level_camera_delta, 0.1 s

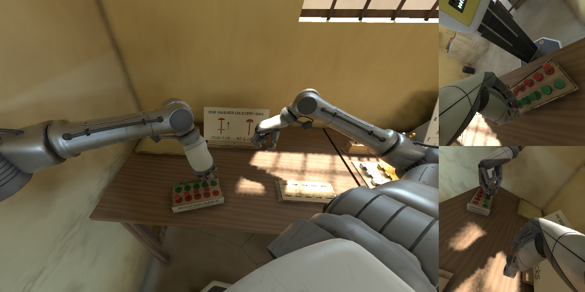R 176 466 480, -2 99 -11, -98 0 19, 5, tips 17 36 122, 19 66 124, 7 47 80, -11 44 71. L -46 454 355, 18 91 38, -44 -28 85, 3, tips 17 -41 134, 26 -61 135, 7 -58 136, -11 -46 60. Base. Head -34 43. Camera 1384, 0 68 73, 100 0 0

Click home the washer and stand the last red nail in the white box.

R500500500500500500501t500500500m500500500r500500500 L501498499504500502498t499487495i498506497m499507497r500501501 B500500500
